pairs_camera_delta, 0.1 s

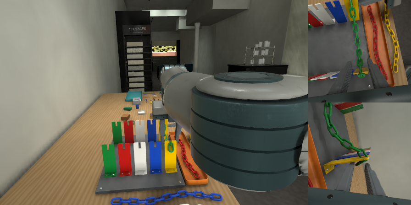R 46 104 875, -97 22 -8, -22 -97 7, 29. L 58 138 650, 0 82 58, 100 -5 6, 43. Camera 437, -3 -96 -27

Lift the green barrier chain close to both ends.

R: position x=-4 y=-5 z=+0 rotation rx=+0.4 ry=+0.1 rz=-0.4 grip=-3 | L: position x=+0 y=+9 z=+7
